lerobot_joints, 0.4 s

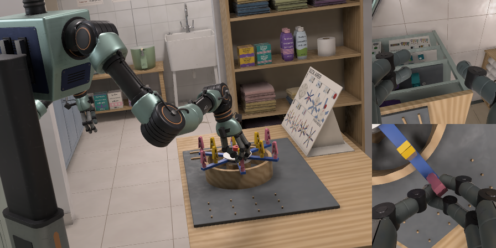R joints -10 43 107 31 -86 98, 412 -452 140, 16 -17 -97, 6 -98 19, 0, tips 0 -5 143, 12 14 147, -12 -2 142. L joints -7 14 123 14 -101 -137, 417 279 175, 25 -1 -97, 79 58 20, 54, tips 0 36 145, 12 -35 147, -12 -35 146. Torso joints 938. Base. Camera -915 -1379 789, 72 62 -30, 62 -78 -12
{"right_j1.pos": -9.7, "right_j2.pos": 43.3, "right_j3.pos": 107.5, "right_j4.pos": 30.9, "right_j5.pos": -86.2, "right_j6.pos": 97.8, "right_grip.pos": 0, "right_thumb_x.pos": 0.0, "right_thumb_y.pos": -5.3, "right_thumb_z.pos": 143.0, "right_index_x.pos": 11.5, "right_index_y.pos": 13.7, "right_index_z.pos": 146.7, "right_middle_x.pos": -11.5, "right_middle_y.pos": -2.0, "right_middle_z.pos": 141.5, "left_j1.pos": -6.9, "left_j2.pos": 14.0, "left_j3.pos": 123.0, "left_j4.pos": 13.5, "left_j5.pos": -100.7, "left_j6.pos": -137.1, "left_grip.pos": 43, "left_thumb_x.pos": 0.0, "left_thumb_y.pos": 36.2, "left_thumb_z.pos": 145.0, "left_index_x.pos": 11.5, "left_index_y.pos": -35.2, "left_index_z.pos": 146.5, "left_middle_x.pos": -11.5, "left_middle_y.pos": -35.4, "left_middle_z.pos": 146.3, "t1.pos": 937.5, "forward.pos": 0.0, "left.pos": 0.0, "turn_left.pos": 0.0}

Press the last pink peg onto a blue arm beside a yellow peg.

{"right_j1.pos": -9.3, "right_j2.pos": 42.6, "right_j3.pos": 106.7, "right_j4.pos": 30.7, "right_j5.pos": -86.5, "right_j6.pos": 97.2, "right_grip.pos": 0, "right_thumb_x.pos": 0.0, "right_thumb_y.pos": 11.7, "right_thumb_z.pos": 134.1, "right_index_x.pos": 11.5, "right_index_y.pos": -12.3, "right_index_z.pos": 134.7, "right_middle_x.pos": -11.5, "right_middle_y.pos": -12.0, "right_middle_z.pos": 136.5, "left_j1.pos": -6.7, "left_j2.pos": 13.6, "left_j3.pos": 123.0, "left_j4.pos": 13.1, "left_j5.pos": -101.1, "left_j6.pos": -137.3, "left_grip.pos": 43, "left_thumb_x.pos": 0.0, "left_thumb_y.pos": 36.0, "left_thumb_z.pos": 145.1, "left_index_x.pos": 11.5, "left_index_y.pos": -35.6, "left_index_z.pos": 146.2, "left_middle_x.pos": -11.5, "left_middle_y.pos": -35.8, "left_middle_z.pos": 145.9, "t1.pos": 936.8, "forward.pos": 0.1, "left.pos": -0.1, "turn_left.pos": 0.0}
